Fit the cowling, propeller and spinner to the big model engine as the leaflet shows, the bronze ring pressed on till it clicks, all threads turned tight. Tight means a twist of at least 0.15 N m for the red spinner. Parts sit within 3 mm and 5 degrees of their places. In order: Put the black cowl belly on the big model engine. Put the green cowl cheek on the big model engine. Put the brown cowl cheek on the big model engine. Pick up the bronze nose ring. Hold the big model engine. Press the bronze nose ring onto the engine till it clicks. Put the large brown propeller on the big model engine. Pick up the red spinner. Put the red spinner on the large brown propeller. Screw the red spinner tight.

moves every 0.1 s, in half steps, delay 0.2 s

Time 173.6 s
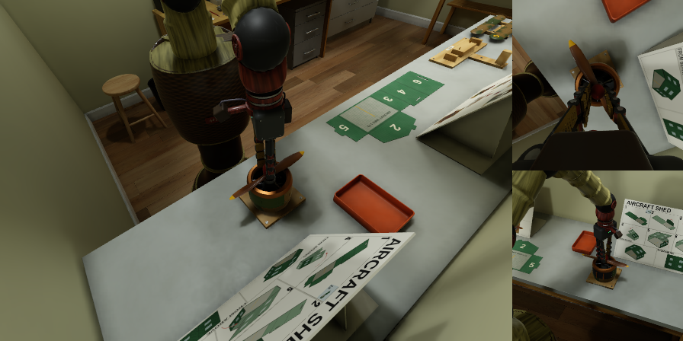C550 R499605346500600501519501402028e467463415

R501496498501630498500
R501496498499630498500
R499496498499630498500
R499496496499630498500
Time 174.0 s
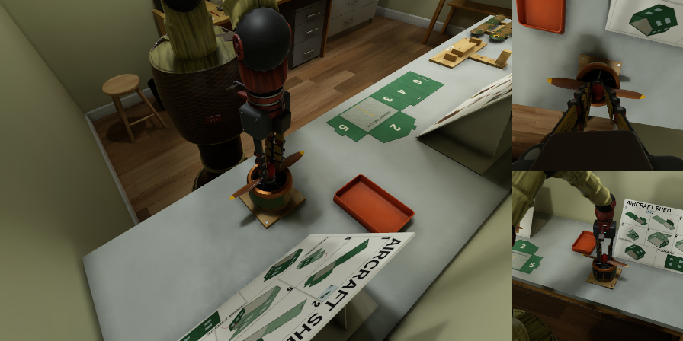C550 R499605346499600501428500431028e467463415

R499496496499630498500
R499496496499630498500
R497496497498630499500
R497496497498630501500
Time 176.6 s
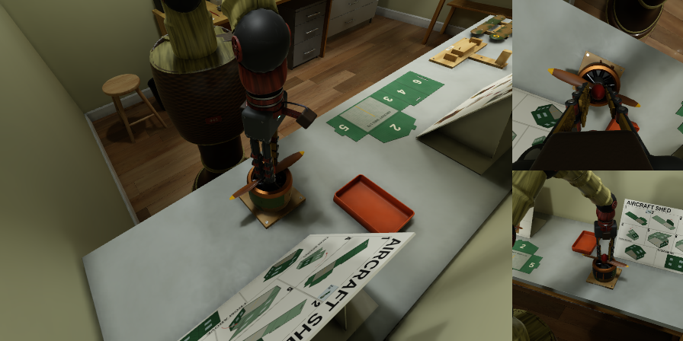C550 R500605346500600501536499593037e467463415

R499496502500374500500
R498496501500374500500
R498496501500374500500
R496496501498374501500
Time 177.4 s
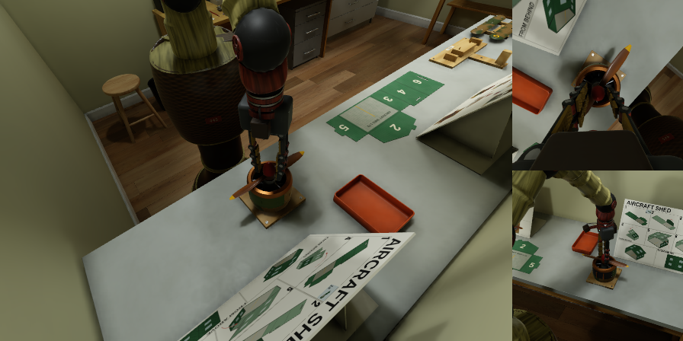C550 R500605346500600501402500518041e467463415

R498498501498372501500
R496496501498374501500
R497496503498374501500
R497496503498374501460
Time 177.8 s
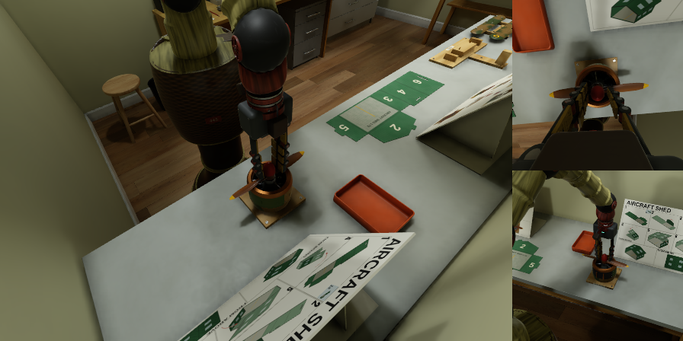C550 R500605346500600501423501436041e467464415

R499496502500374500500
R498496501500382500500
R498498501500426500500
R496498501498482501500
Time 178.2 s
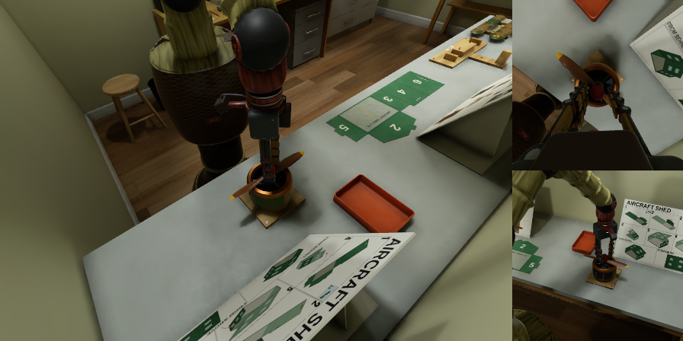C550 R500605346500600501499501400041e467463416

R497496503500550500500
R498496501499598498500
R498496501499622498500
R498496501500626500500
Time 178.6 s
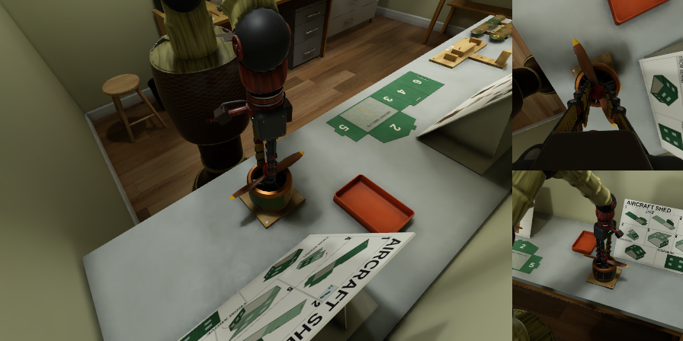C550 R500605346500600501519501402029e467464415

R498496499502626499500
R498496499502628499500
R498496499499628498500
R498496501499626498500
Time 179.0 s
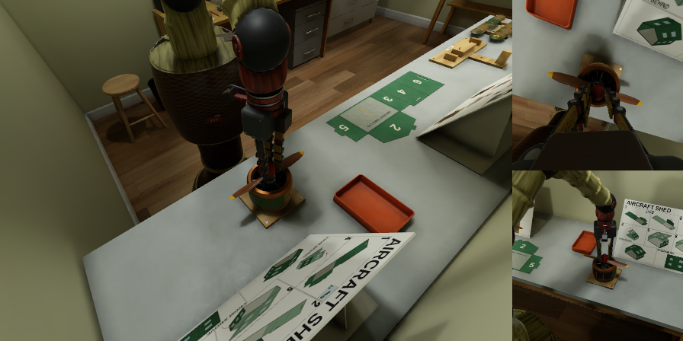C550 R500605346500600501439501421028e467464415

R498496501499626498500
R498496499501626498500
R498496499501626498500
R498496499499628498500
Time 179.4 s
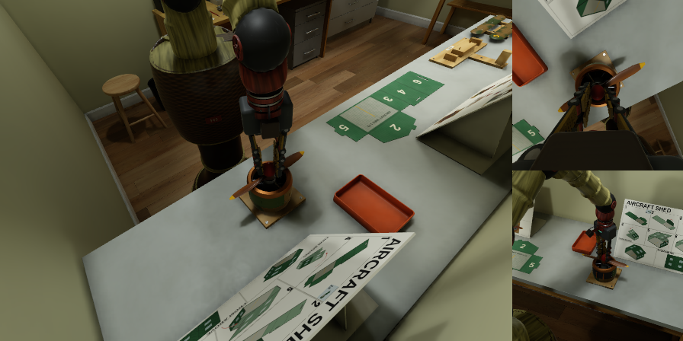C550 R500605346500600501401500485028e467464415

R498496501500628500500
R500496500500630500500
R498496499500630500500
R495496497500630500500
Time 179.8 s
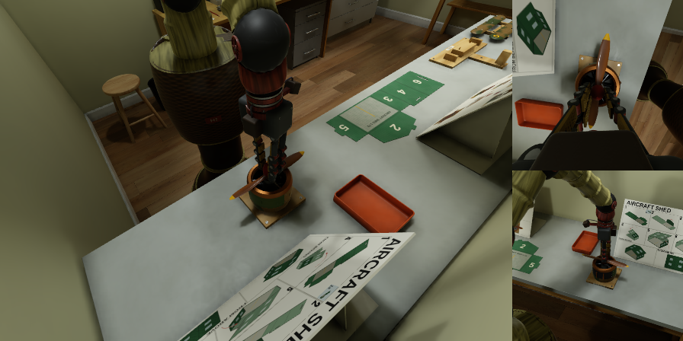C550 R500605346500600501432499573028e467464415

R498494499499630498500
R498494499500630500500
R498496499498628501500
R498496499498620501500
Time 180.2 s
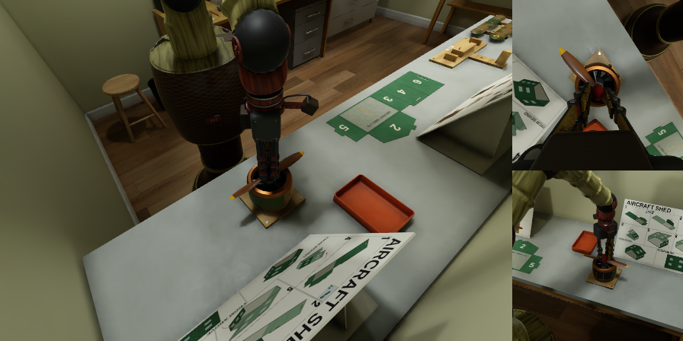C550 R500605346500600502502498600029e467464415

R498496499500580500500
R498496499499536498500
hold
hold
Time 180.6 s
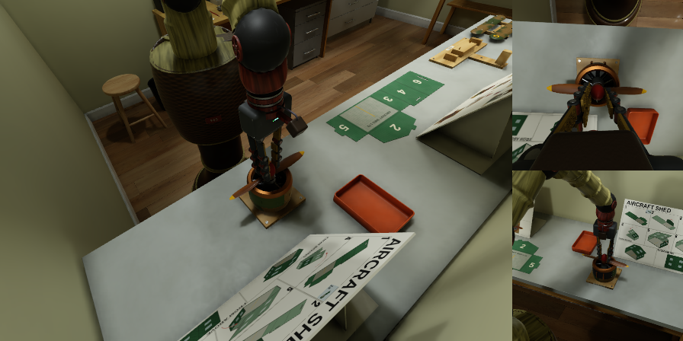C550 R500605346500600502577499563028e467464415

R498494501498502501522
hold
hold
hold
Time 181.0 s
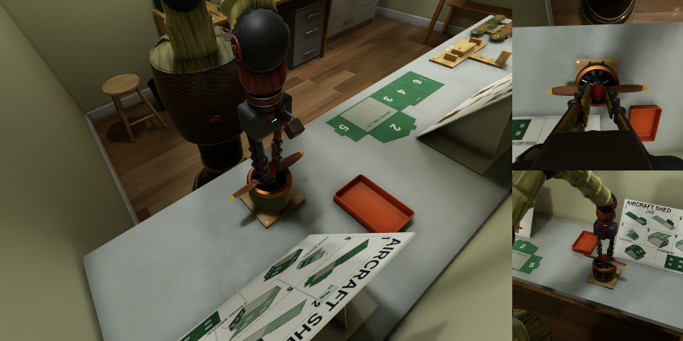C550 R500605346501600502579499561028e467464415

hold
hold
hold
hold
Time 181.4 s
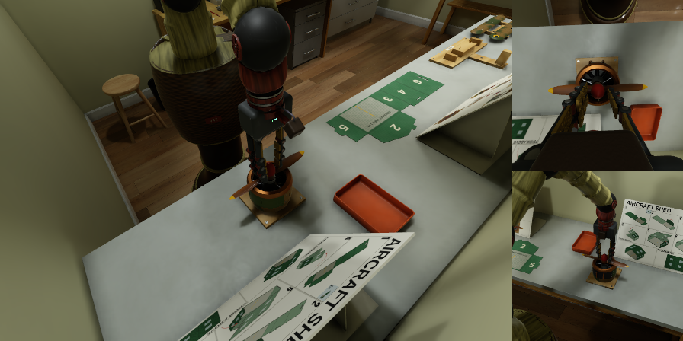C550 R500605346500600501580499560046e467463416

hold
R496470501
R495442503498500499500
R491416513486500493500
R484412533477500490500
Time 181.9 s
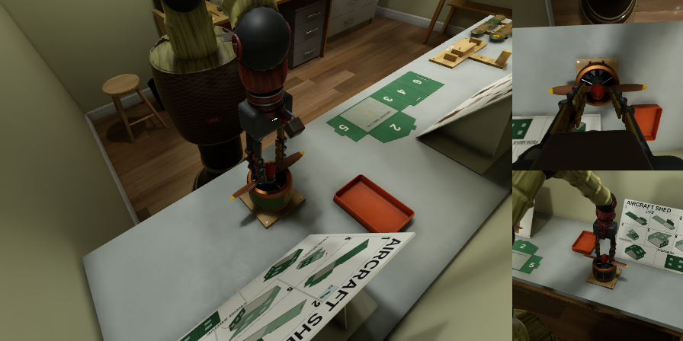C550 R500604346500600501580499560050e466463416

R472424557472500487500
R465446576474500488500
R464466574479500491500
R471474560483500492500
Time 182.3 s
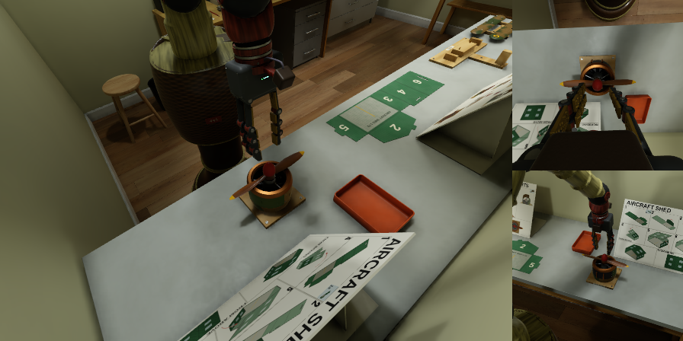C550 R497588351506599487580503560050e458451434

R480482541488500495500
R485488529493500496500
R492492515
hold
